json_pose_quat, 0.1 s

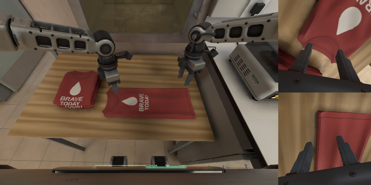R 471 -213 837, -15 -1 -99, -94 -30 15, 46. L 425 111 838, -5 1 -100, -93 -35 5, 47. Base. Head 0 56. Camera 111 0 1258, 56 0 -83, 0 -100 0
{"right": {"position": [0.471, -0.213, 0.837], "rotation": [0.047, 0.803, -0.591, -0.059], "gripper": 0.046}, "left": {"position": [0.425, 0.111, 0.838], "rotation": [0.013, 0.822, -0.569, -0.024], "gripper": 0.047}, "base": [0.000, 0.000, 0.000], "head": [0.000, 0.979]}

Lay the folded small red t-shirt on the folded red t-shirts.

{"right": {"position": [0.470, -0.214, 0.836], "rotation": [0.048, 0.802, -0.592, -0.060]}, "left": {"position": [0.425, 0.110, 0.839], "rotation": [0.015, 0.821, -0.570, -0.025]}, "head": [-0.003, 0.977]}
